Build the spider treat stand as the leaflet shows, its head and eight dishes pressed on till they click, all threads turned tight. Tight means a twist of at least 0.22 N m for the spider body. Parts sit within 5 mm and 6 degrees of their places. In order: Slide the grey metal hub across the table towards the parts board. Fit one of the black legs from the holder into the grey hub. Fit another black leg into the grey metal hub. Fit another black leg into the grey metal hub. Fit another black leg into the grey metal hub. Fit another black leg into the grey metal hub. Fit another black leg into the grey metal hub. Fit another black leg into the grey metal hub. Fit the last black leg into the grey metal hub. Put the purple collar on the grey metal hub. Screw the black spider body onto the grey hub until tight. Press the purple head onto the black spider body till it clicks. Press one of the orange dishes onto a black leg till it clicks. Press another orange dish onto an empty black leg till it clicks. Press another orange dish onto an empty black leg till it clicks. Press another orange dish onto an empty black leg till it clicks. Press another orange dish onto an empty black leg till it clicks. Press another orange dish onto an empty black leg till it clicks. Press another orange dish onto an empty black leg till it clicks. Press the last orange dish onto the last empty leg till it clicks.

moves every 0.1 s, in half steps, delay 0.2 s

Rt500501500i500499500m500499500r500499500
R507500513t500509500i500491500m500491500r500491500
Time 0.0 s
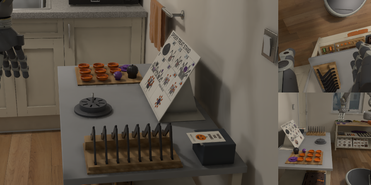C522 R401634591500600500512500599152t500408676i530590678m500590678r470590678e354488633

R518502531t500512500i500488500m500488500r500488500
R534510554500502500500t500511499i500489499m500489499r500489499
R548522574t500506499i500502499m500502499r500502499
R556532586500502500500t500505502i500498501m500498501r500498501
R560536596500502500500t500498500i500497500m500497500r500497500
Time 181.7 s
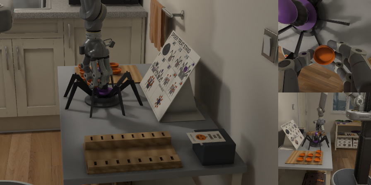C522 R462665681502600496566496425050t500462675i530515677m500535678r470519678e428505705

R499520501
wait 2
R500510500
R499502501
R500498500
R500494500
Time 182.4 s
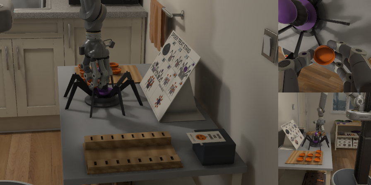C522 R462665681502600497566496425049t500463675i530514677m500535678r470520678e428505705

hold
hold
R500498500t500522494i500490497m500487497r500488496
R500500500t500508499i500497499m500496499r500496499
R500502500t500499500i500501500m500501500r500501500
R500504500t500498500i500502500m500502500r500502500
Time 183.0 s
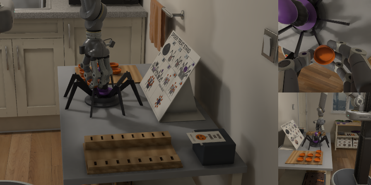C522 R462665681502600496566496425050t500462675i530515677m500535678r470520678e428505706

R500504500t500497500i500503500m500503500r500503500
R499500501t500497500i500504500m500504500r500504500
R499478501t500487500i500521500m500511500r500521499
R497452503t500483500i500535500m500514500r500524499
R495430520t500489500i500528500m500510500r500523499
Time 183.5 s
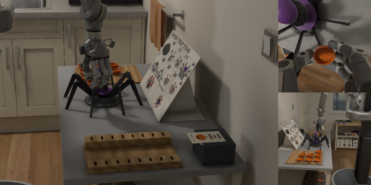C522 R462664681502600496566496425062t500456676i530522677m500541678r470528678e427504706

R491420544t500497500i500516500m500503500r500512500
R485432580t500503500i500504500r500504500
R478456607500498503500t500503500
R474478619
R476494624501498501500
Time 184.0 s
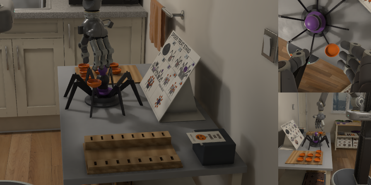C522 R458646697502600497566497425079t500448676i530549678m500550678r470549678e408493718

R474506625
R473514624503498503500
R474524622
R476532621503498500500
R476542615503498500500
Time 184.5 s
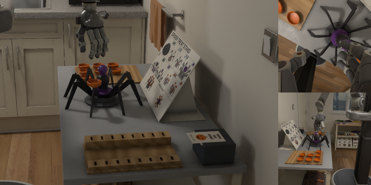C522 R451648731500600498567498426078t500448676i530549678m500550678r470549678e397496735

R476552609
R480568602503498500500e497560564
R482580591e506568561
R485590568e519572549
R490592545503500500500e530570535
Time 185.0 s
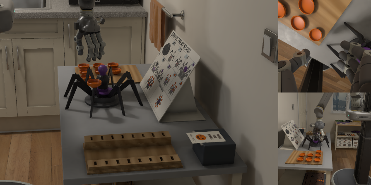C522 R446662758500600499568499427078t500448676i530549678m500550678r470549678e394507749

R496580524e533560520
R500560508e530542509
R501532501e521520501
Re513504495
hold
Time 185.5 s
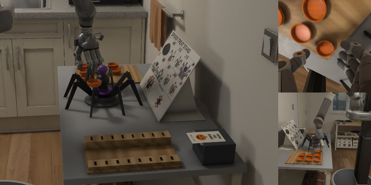C522 R444683767500600499568500427078t500448676i530549678m500550678r470549678e400524759

hold
hold
R500510497t500504500i500496500m500496499r500496500
R500522497t500505500i500495500m500495499r500495500
R501530499t500505500i500495500m500495500r500495500
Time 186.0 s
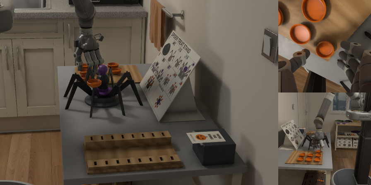C522 R444683767500600500568500427078t500448676i530549678m500550678r470549678e401525759

R500530500501498499500t500505500i500495500m500495500r500495500
R499524499t500505500i500495500m500495500r500495500
R500516500t500505500i500495500m500495500r500495500
R501508501t500505500i500495500m500495500r500495500
Rt500505500i500495500m500495500r500495500
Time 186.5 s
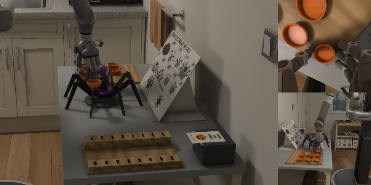C522 R444691767500600500569500428062t500456676i530541678m500541678r470541678e405531759

Rt500505500i500495500m500495500r500495500
R499500499t500505500i500495500m500495500r500495500
Rt500500501i500495500m500501500r500495500
Rt500499500i500496500m500501500r500495500
Ri500496500r500495500
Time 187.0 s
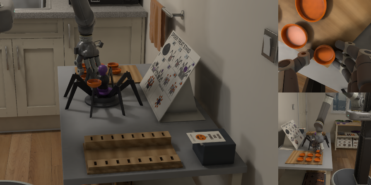C522 R444691767501600500569500428053t500461676i530535678m500537678r470535678e406531759

Ri500496500r500495500
Ri500496500r500495500
Ri500496500r500495500
Ri500496500r500495500
Ri500496500r500495500
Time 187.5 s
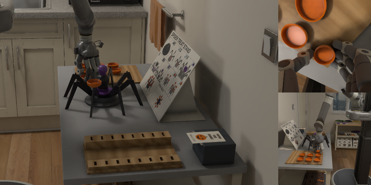C522 R444691767501600500569500428056t500459676i530528678m500538678r470526678e406531759

Ri500496500r500495500
Ri500496500r500500501
Ri500496500r500501500
R500496500i500496501
R500482500i500496500
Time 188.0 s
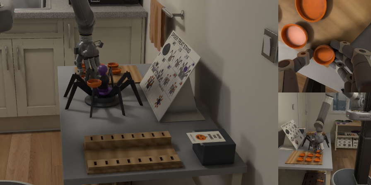C522 R444691767501600500569500428056t500459676i530522678m500538678r470523679e406531759

R501462499i500495500
R506438497i500495500
R513420493i500495500
R531410485i500494500
R552408472499502501500i500494500
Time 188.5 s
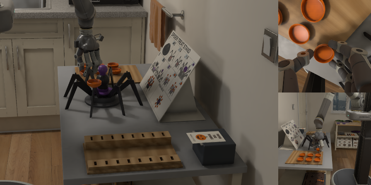C522 R445681767501600501569500428056t500459676i530517678m500538678r470524678e402524758

R571420457i500494500e498464473
R582436446497502500500i500493499e516480471
R588456434t500506499i500496498m500497500r500497499e535488467
R587468423499502499500t500518496i500492496m500491498r500491497e544496465
R582480415t500529492i500489494m500485497r500485495
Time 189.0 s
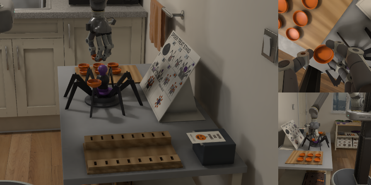C522 R462660756501600500568499427056t500459676i530510679m500538678r470524678e400512750

R576486409499502499500t500529491i500487494m500486497r500483494
R570494404t500524493i500489496r500484495
R563500400499502499500t500520495i500492497m500489498r500485496
R554504394497502497500
R546506391
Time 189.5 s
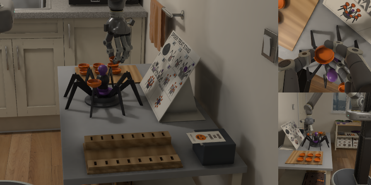C522 R483656732502600499567498426049t500463675i530507677m500535678r470524678e414512739

R536508396i500493497r500485495
R526512403499502499500t500522494i500492497m500488498r500484495
R515516423
R507516449t500520494i500493497r500485495
R502510474
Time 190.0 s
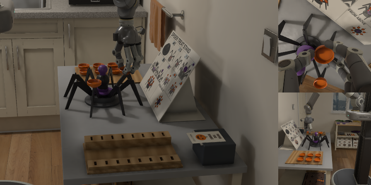C522 R493658704503600497566496425050t500463675i530508677m500535678r470524678e427515725

hold
R500500500499500499500
hold
R501500501
R506500511497500500500
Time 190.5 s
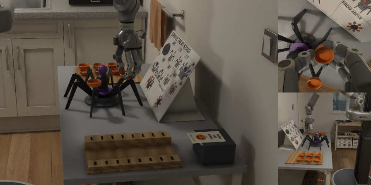C522 R494660699503600497566496425050t500463675i530508677m500535678r470524678e430516721

R515500522
R519502529496500502500i500494498
R519506526496500502500
R512508517
R503508506
